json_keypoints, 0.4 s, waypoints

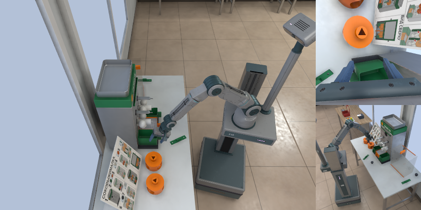R 341 -565 191, 17 -37 -91, 29 -87 41, 72. Base. Camera 1153 -323 1547, -63 -17 -76, -26 97 -1
{"arm": {"points": [320.7, -520.5, 300.9, 327.9, -525.2, 172.6, 354.6, -605.0, 210.1]}, "base": [0.0, 0.0, 0.000]}

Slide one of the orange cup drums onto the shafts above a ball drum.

{"arm": {"points": [424.0, -564.6, 270.1, 402.2, -524.0, 150.1, 446.0, -605.1, 150.1]}}
